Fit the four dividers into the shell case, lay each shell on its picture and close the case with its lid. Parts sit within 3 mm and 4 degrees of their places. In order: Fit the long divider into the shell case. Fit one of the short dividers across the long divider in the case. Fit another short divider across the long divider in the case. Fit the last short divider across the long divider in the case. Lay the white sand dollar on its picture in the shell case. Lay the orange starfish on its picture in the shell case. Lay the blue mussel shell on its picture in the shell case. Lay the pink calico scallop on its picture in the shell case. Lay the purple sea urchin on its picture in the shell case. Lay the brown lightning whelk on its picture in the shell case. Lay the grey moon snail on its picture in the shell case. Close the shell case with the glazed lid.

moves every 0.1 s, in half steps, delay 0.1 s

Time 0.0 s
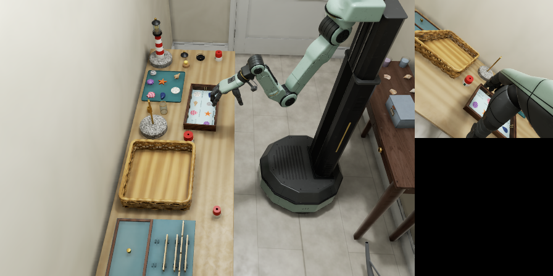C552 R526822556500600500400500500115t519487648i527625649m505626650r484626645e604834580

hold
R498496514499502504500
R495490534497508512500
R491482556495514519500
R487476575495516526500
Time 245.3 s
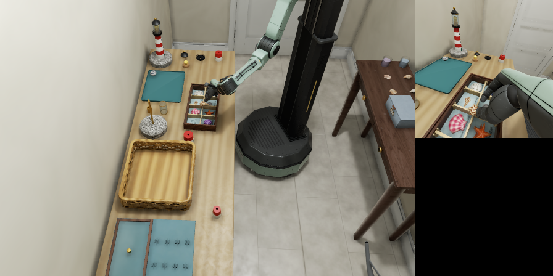C552 R500854598456590501504501600010t519535649i521577651m508552590r487548579e583794632

R500502500514468496500
R500500502514468496500
R498500502514466494500
R498500500514466494500i500500499
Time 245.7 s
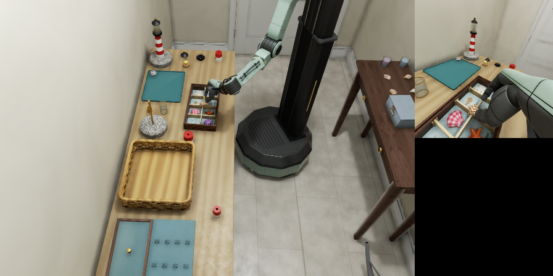C552 R500854598459591500481492598014t519533649i520580651m508552590r487548579e587796635

R500502500516466496500
R498502500514466496500
R498502500514466496500
R498500500514466496500
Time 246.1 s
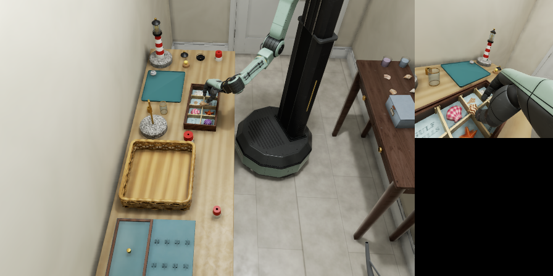C552 R500854598463593500456482588014t519533649i520579650m508552590r487548579e591798640

R500500500512464496500
R500500500512464496500
R500502502512466496500
R498502500510466496500
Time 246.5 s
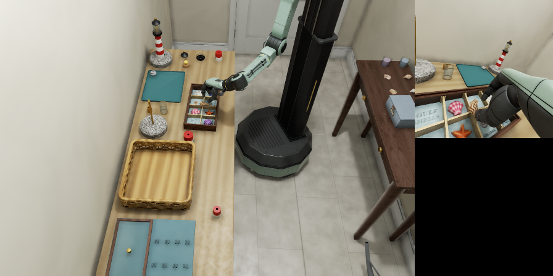C552 R500855598468595500431476568014t519533649i520579650m508552590r487548579e596800646

R498502500510464496500
R498502502512464496500
R498500500510464496500
R500502500510464496500
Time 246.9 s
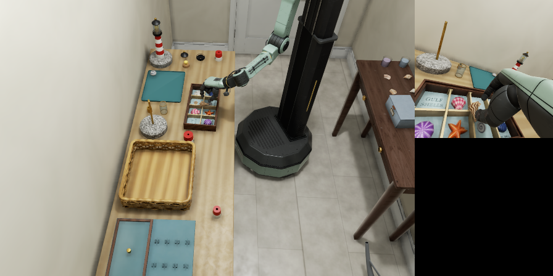C552 R499855598472596500414475544014t519533649i520579650m508552590r487548579e600802653

R500502500510466496500
R498502500508466496500
R498502500508464494500
R500502502508464494500
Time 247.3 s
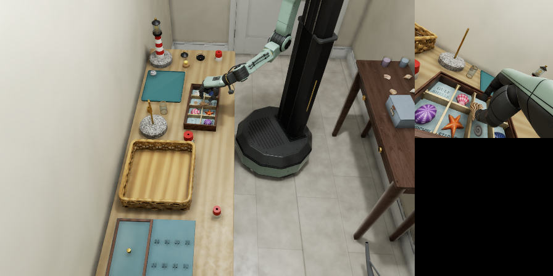C552 R499855598476597500404477517014t519533649i520579650m508552590r487548579e603803658

R500500502508464496500
R498500500508464496500
R498502500506464496500
R498502500506464496500
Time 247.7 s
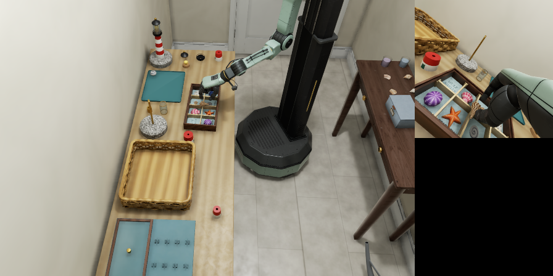C552 R499855598479598499402479492014t519533649i520579650m508552590r487548579e606803661

R500502500506464496500
R498500500506462494500
R498502502506462494500
R498502500506464496500
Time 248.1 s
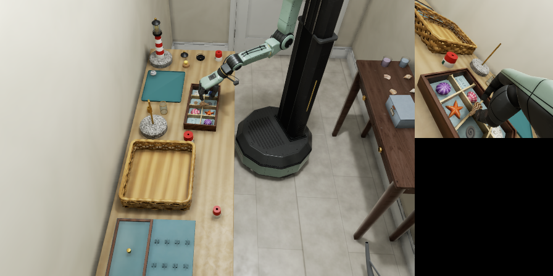C552 R499856598484599499408484464014t519533649i520579650m508552590r487548579e606803662

R498502500506464496500
R498502500506462494500
R498502500504462494500
R498502500504464494500
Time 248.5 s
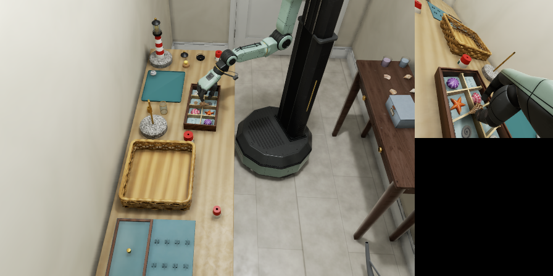C552 R499856598489599499424490436014t519533649i520579650m508552590r487548579e603803661

R498502502504464496500
R500502502504462496500
R500504500504462494500
R498502500502464494500
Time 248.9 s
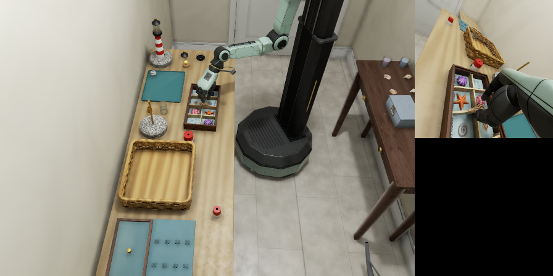C552 R499857598492600499442494419014t519533649i520579650m508552590r487548579e597802659

R496502500502464494500
R498502500502462494500
R498502500502462494500
R498502500502464494500
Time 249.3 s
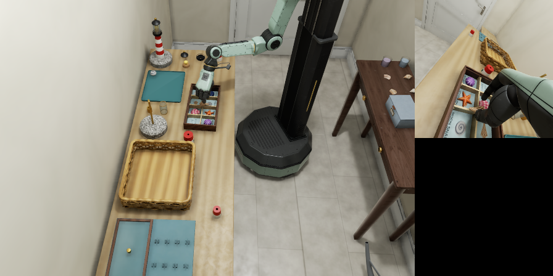C552 R499857598496600499468497405014t519533649i520579650m508552590r487548579e587800657

R498502500502466494500
R498502500502472496500
R500502500502480496500
R500500500502490498500
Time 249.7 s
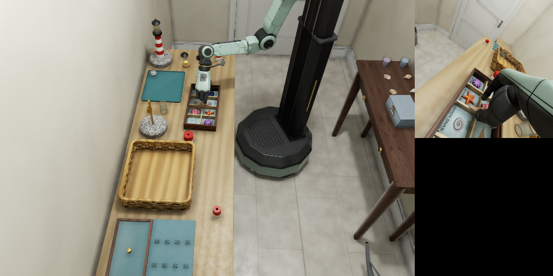C552 R499857598500600499489499401014t519533649i520579650m508552590r487548579e579798655

R500500500
hold
hold
hold
R500514500
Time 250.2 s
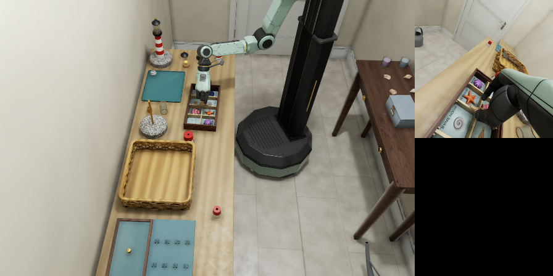C552 R499857598500600500490500401014t519533649i520579650m508552590r487548579e579798655

R500528502
R500534502
R500534502500502500500
R500528500
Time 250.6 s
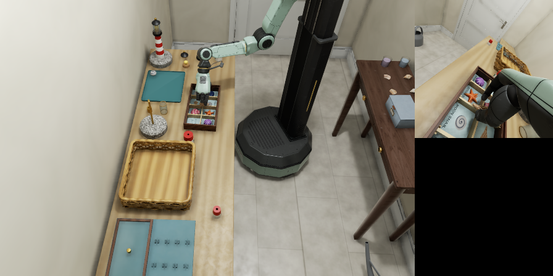C552 R499863598500600500490500401014t519533649i520579650m508552590r487548579e578798655

R500518500
R500508500
hold
hold
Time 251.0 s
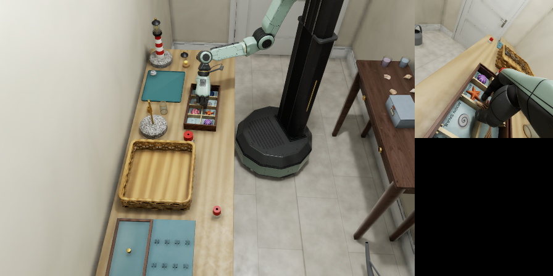C552 R499867598500600500489500401014t519533649i520579650m508552590r487548579e578797655

hold
Rt500504500i500498501
Rt500506500i500496501
Rt500506500i500495500
Rt500505500i501493500
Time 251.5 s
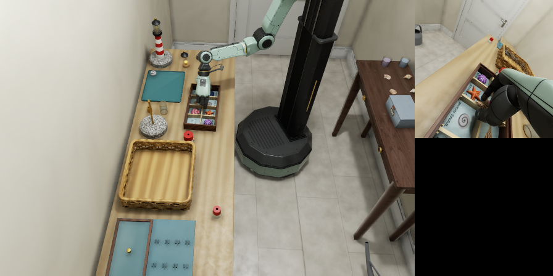C552 R499867598500600500489500401008t519537649i520577651m508552590r487548579e578798655

Rt500505500i501493500
Rt500502500i500496500
Rt501504498i501496498m500500499r500500499
Rt501505498i501496498m500500497r500500497
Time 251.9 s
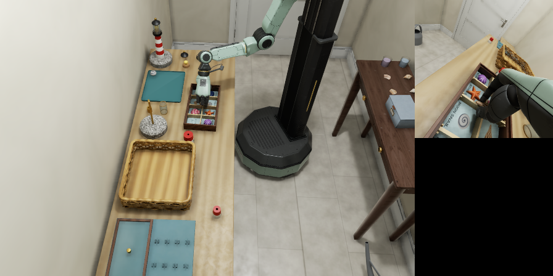C552 R499867598500600500489500401004t519539649i521572651m508552590r487548579e578798655

R500496500t501508498i501494498m500499496r500500496
R500488500m500500496
R500480500t501506499m500500497r500501497
R500472500
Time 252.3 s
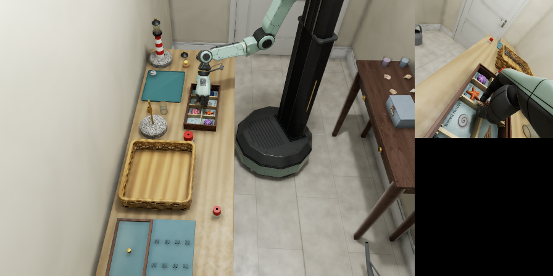C552 R499865598500600500489500401002t519541649i521573651m508552585r487548575e578798655

R500476500i501493499m500500498
R500488500
hold
hold
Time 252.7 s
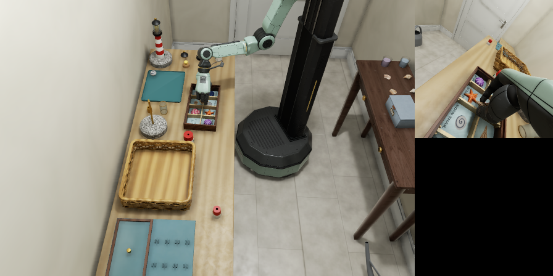C552 R499861598500600500489500401003t519540649i521572651m508552583r487549574e579798655

hold
R500498500
hold
R500500500
hold
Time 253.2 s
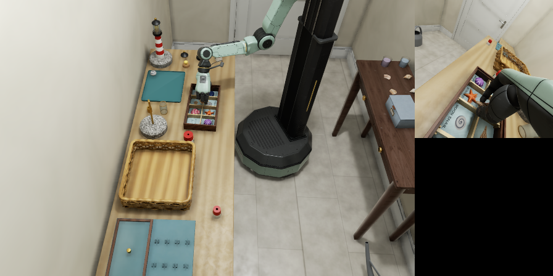C552 R499861598500600500489500401003t519540649i521572651m508552583r487549574e579798655

R498500500498504500500
R496498502498512500500
R494498506496522498500
R492498508496532498500
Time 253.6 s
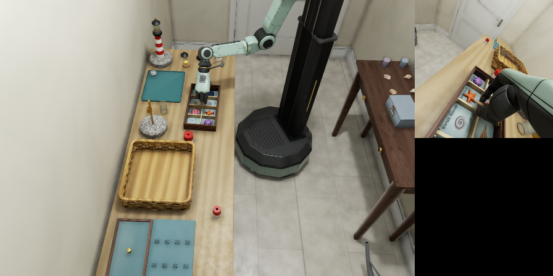C552 R498860599501600498480498402003t519540649i521572651m508552583r487549574e581798656

R490496508494536500500
R488494508494538500500
R490498510494538498500
R490498508494536500500
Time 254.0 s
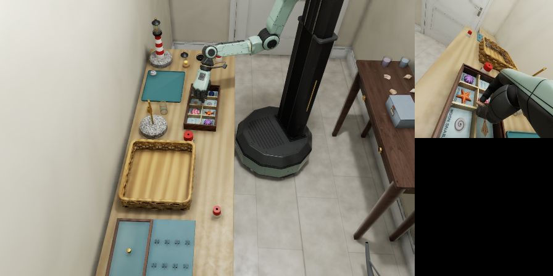C552 R495859601501600493453495412003t519540649i521572651m508552583r487549574e587800658

R488498508496536500500
R488496508494538498500
R490498508494538498500
R490500508494536498500
